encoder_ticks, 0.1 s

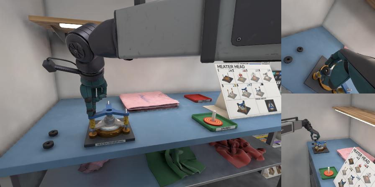R joints -54 87 113 -29 -64 57, 503 507 118, -1 1 -100, 100 9 -1, 33, tips 15 24 122, 24 72 123, 6 71 123, -8 31 78, -18 33 70. Torso joints 715. Base. Camera 68 422 291, 95 -18 -26, -18 -98 2
1434,3034,113,1716,1324,2691,33,15,24,122,24,72,123,6,71,123,-8,31,78,-18,33,70,715,0,0,2048

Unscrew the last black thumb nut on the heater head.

1401,3037,158,1635,1123,2995,33,15,24,122,24,71,123,6,71,123,-8,31,78,-18,33,69,715,0,0,2048
